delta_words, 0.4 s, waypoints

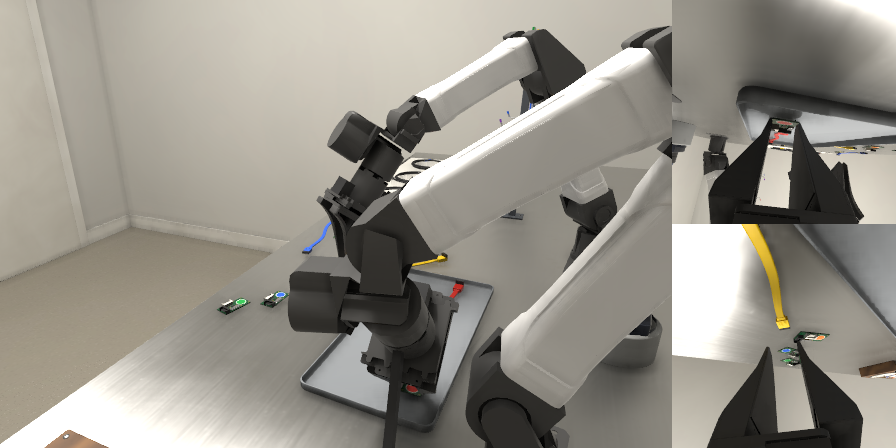R 15 341 744, -54 81 -23, 43 3 -90, 27. L 83 374 452, 29 71 65, -90 -2 42, 24. Camera 1193, -1 35 94, 100 2 0

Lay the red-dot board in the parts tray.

R right 0 L down 2 tipaway 1 ccw 1 tipright 1 close 10
